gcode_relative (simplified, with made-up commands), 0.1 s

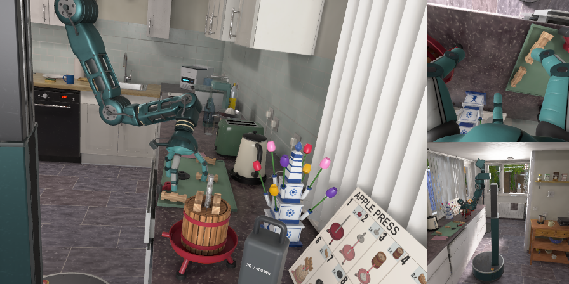R 416 -266 992, 7 -7 -99, 53 85 -2, 123, tips 0 -70 152, 61 35 153, -60 35 153. Base. Camera 167 -1250 1452, 31 90 -30, 95 -29 12

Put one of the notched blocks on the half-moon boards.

G91 G1 X-1.7 Y18.2 Z-12.4 A0.1 B1.3 C1.7 S124.0
